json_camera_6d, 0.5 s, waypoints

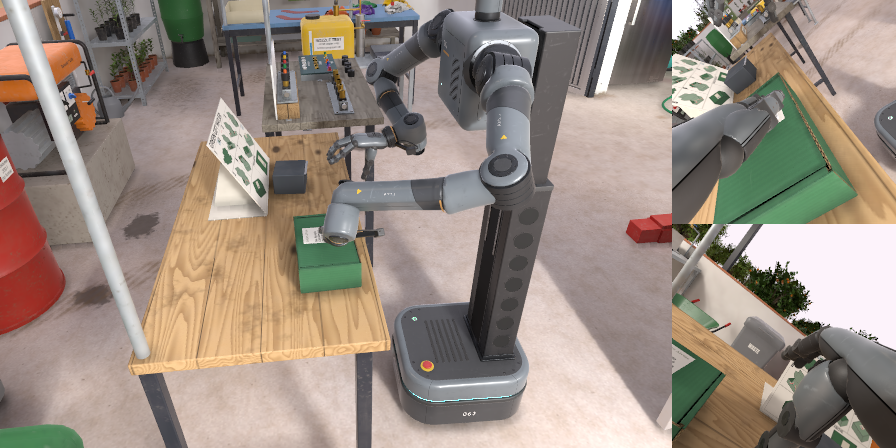R 36 -168 1447, -54 75 39, -83 -39 -40, 96, tips 17 -13 122, 29 105 124, 6 107 124, -18 107 121. L 15 89 1268, 2 79 61, 17 60 -78, 28, tips 58 -103 74, 33 -143 96, 6 -153 102, -22 -144 97. Base. Camera 1655, -3 -83 -55
{"right": {"position": [0.036, -0.168, 1.447], "rotation": [0.142, 0.539, -0.830, -0.832, -0.390, -0.395], "gripper": 0.096, "thumb": [0.017, -0.013, 0.122], "index": [0.029, 0.105, 0.124], "middle": [0.006, 0.107, 0.124], "ring": [-0.018, 0.107, 0.121]}, "left": {"position": [0.015, 0.089, 1.268], "rotation": [0.985, -0.122, 0.119, 0.169, 0.599, -0.783], "gripper": 0.028, "thumb": [0.058, -0.103, 0.074], "index": [0.033, -0.143, 0.096], "middle": [0.006, -0.153, 0.102], "ring": [-0.022, -0.144, 0.097]}, "base": [0.000, 0.000, 0.000]}

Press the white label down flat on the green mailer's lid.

{"right": {"position": [0.039, -0.168, 1.447], "rotation": [0.142, 0.539, -0.830, -0.832, -0.390, -0.395], "gripper": 0.096, "thumb": [0.017, -0.013, 0.122], "index": [0.029, 0.106, 0.123], "middle": [0.006, 0.107, 0.124], "ring": [-0.017, 0.107, 0.121]}, "left": {"position": [0.015, 0.089, 1.268], "rotation": [0.985, -0.122, 0.119, 0.168, 0.599, -0.783], "gripper": 0.028, "thumb": [0.058, -0.103, 0.074], "index": [0.033, -0.142, 0.097], "middle": [0.006, -0.152, 0.102], "ring": [-0.022, -0.143, 0.097]}, "base": [0.000, 0.000, 0.000]}
